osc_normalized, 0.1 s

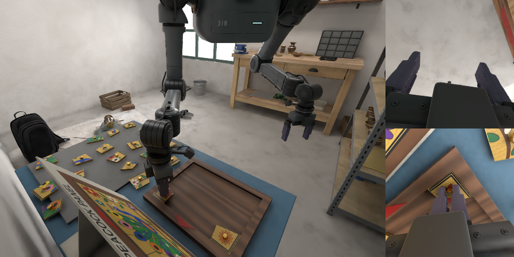R 421 -319 39, -1 0 -100, -96 -27 1, 11. L 200 276 53, 0 0 -100, 0 -100 0, 94. Base. Camera 841 -275 496, -86 11 -49, 12 99 0

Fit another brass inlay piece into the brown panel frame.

[0.000, 0.000, 0.000, 0.000, 0.000, 0.000, 0.37, 0.000, 0.000, 0.000, 0.000, 0.000, 0.000, -1.00, 0.000, 0.000, 0.000]
